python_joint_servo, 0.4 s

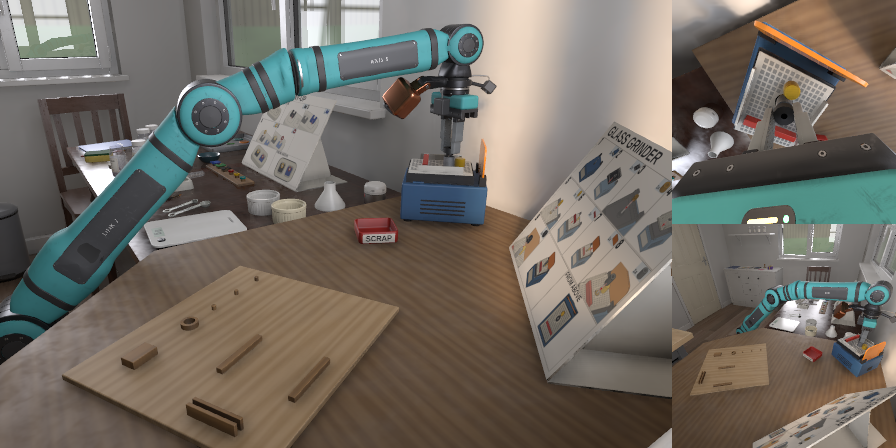R joints -29 39 43 0 98 169, 895 455 167, 0 0 -100, 64 -77 0, 26. Base. Camera 884 -707 414, -21 91 -36, 98 22 0
arm.servo_j([-0.500, 0.677, 0.752, -0.002, 1.702, 2.953])
arm.gripper.move(0.026)
base.move(0.000, 0.000, 0.000)

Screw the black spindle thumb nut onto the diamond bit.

arm.servo_j([-0.500, 0.674, 0.759, -0.003, 1.700, 2.953])
arm.gripper.move(0.040)
